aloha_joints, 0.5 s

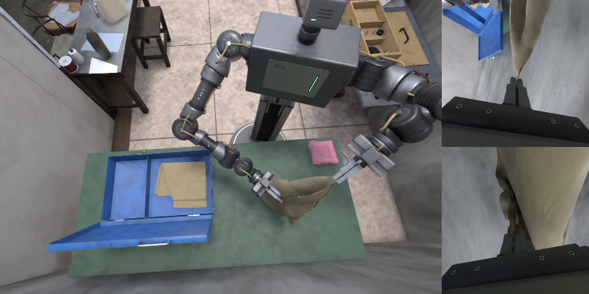R joints 55 24 -94 99 16 -9 56, 544 84 361, 45 89 -7, -89 45 0, 3. L joints 119 49 -71 134 -72 -5 148, 501 162 706, 68 -49 -54, 58 81 1, 2. Torso joints 943. Base. Camera 710 -104 1333, -32 -12 -94, -27 96 -3
[2.085, 0.859, -1.242, 2.336, -1.256, -0.083, 2.584, 0.02, 0.958, 0.425, -1.642, 1.735, 0.274, -0.161, 0.969, 0.03, 0.943, 0.000, 0.000, 0.000]

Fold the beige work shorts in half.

[2.087, 0.860, -1.240, 2.339, -1.257, -0.083, 2.588, 0.00, 0.957, 0.423, -1.642, 1.733, 0.274, -0.162, 0.967, 0.00, 0.943, 0.000, 0.000, 0.253]
